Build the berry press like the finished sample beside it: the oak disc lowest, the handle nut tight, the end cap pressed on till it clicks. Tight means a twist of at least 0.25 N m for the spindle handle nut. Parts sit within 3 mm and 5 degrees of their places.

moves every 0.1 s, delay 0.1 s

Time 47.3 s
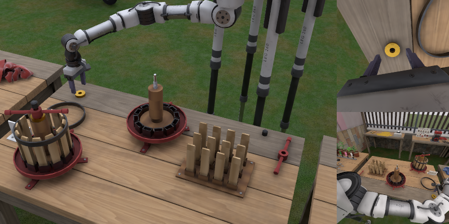C538 R399747607501600500461500408070e477671648

R500520500
R500511501
R500504500
hold
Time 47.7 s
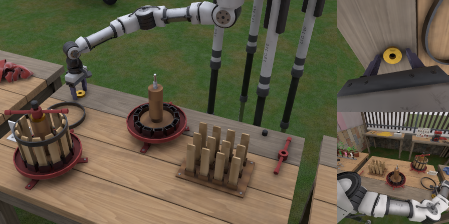C538 R399754607501600500461500408070e478675646

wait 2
R500500500499500500460
R500500500499500500460
R500500500500500500460
R500500500500500500460
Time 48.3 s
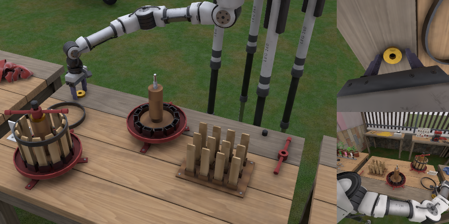C538 R399754607501600499461499408060e478675646

R500500500500500500460
R500500500500500500490
R500498500500500500490
R500491500500500500490
R501480499
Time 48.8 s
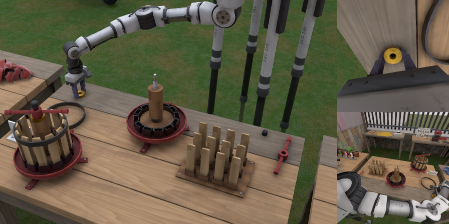C538 R399754607501600499461500408045e478675646

R506463495
R515451490
R527447480
R538451473
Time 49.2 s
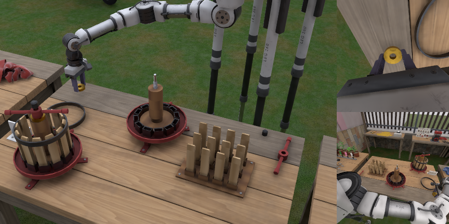C538 R401741605500600499461499408045e478668651

R544455468
R546457467e504480511
R546457467
R546457467500500499500
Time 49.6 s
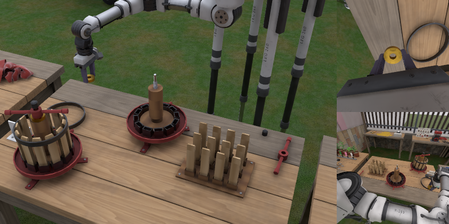C538 R418722593500600500461500408045e481658659

R546456467
R546456467
R546457467
R546457466
